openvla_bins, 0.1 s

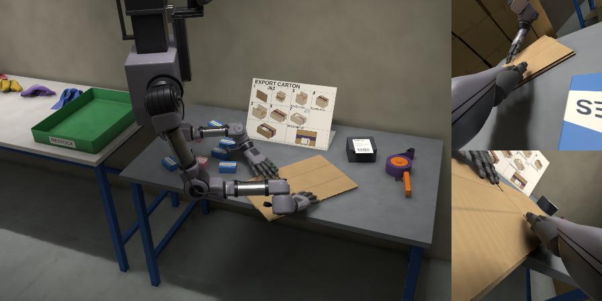R 293 260 1962, 22 69 69, 53 -68 51, 28, tips 55 104 74, 30 143 97, 5 152 103, -20 142 100, -44 119 89. L 149 124 2195, 22 91 34, -56 -17 81, 29, tips 55 -104 74, 30 -142 99, 5 -154 102, -20 -144 98, -44 -120 88. Base. Camera 2043, -7 -84 -54

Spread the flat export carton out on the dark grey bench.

127 120 123 128 128 128 62 128 128 128 128 128 128 128 129 127 128 129 127 128 128 128 129 119 123 128 128 128 62 128 128 128 128 128 128 128 129 128 128 128 128 128 128 128 128 128 128
